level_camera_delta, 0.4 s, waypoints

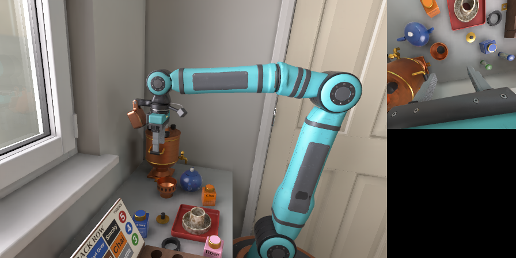R -102 315 781, 0 100 1, -12 0 -99, 70. Camera 558, 2 30 95, 100 -8 0

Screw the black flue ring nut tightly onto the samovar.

R530548409499579500500
